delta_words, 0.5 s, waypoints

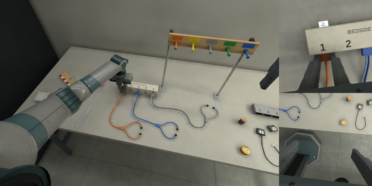R 397 299 256, 0 100 0, 96 0 -27, 128. L -106 779 649, 2 99 10, 98 0 -21, 23. Camera 808, 0 78 63, 100 0 0

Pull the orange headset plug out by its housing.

R near 1 tipaway 0 L left 5 down 6 near 22 tipaway 0 close 23
